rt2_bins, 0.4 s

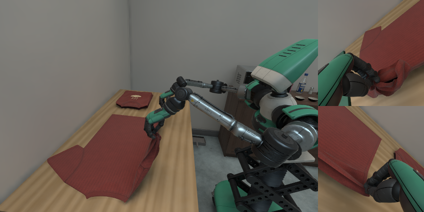R 683 -210 913, 0 -1 -100, 100 0 0, 0, tips 16 45 124, 22 52 126, 6 50 125, -13 47 122, -28 49 109. L 679 282 1020, -1 0 -100, -100 -1 1, 0, tips 15 -56 118, 27 -49 124, 4 -58 126, -13 -48 122, -28 -51 109. Base. Camera 603 891 1434, 10 -90 -42, -99 -13 4

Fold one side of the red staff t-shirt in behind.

0 126 128 128 128 128 128 255 128 128 128 128 128 128 128 128 128 128 128 128 128 128 128 123 128 127 128 128 128 255 128 128 128 128 128 128 128 128 128 128 128 128 128 128 128 128 128 128
